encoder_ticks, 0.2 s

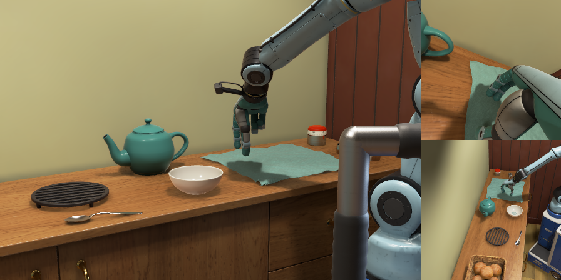R joints -50 -17 26 115 -45 36 76, 625 329 72, 0 -1 -100, 99 10 0, 62, tips 18 16 148, 28 95 149, 7 95 149, -12 48 79, -26 47 71. Camera -921 398 433, 98 1 -22, 1 -100 -1
1483,1859,2339,3356,1533,2462,2916,62,18,16,148,28,95,149,7,95,149,-12,48,79,-26,47,71

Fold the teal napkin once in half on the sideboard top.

1537,1929,2310,3319,1602,2355,2717,62,18,16,148,28,95,149,7,96,149,-12,48,79,-25,47,71
